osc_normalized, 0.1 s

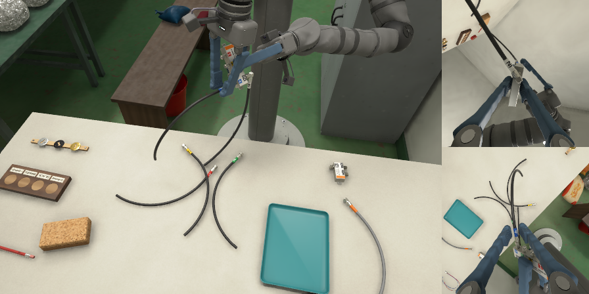R 679 -90 270, 17 -15 -97, -65 -76 0, 18. L 616 -66 280, 75 -65 13, 42 62 67, 16. Camera 1228 13 753, -61 -13 -78, -16 99 -4

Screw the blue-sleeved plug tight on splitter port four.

[-0.020, 0.018, -0.012, 0.081, 0.078, 0.000, 0.71, 0.021, 0.024, 0.019, -0.182, 0.176, -0.028, 1.00]
